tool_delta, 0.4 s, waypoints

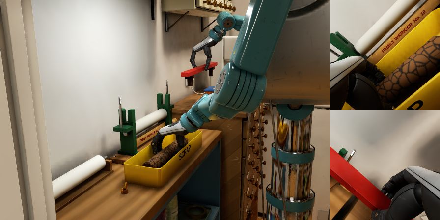R 157 140 1444, 0 100 0, -91 0 41, 28, tips 16 25 125, 22 68 125, 4 69 125. L -3 388 1025, -17 98 7, 90 18 -39, 36, tips 13 -21 124, 21 -72 125, 4 -73 126. Base. Camera 412, -1 22 98, 100 3 0

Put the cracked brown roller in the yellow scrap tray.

R500501499500501499486t503528490i499482494m500491497 L498496476501500501516t501510500i500490500m500491500 B500500500
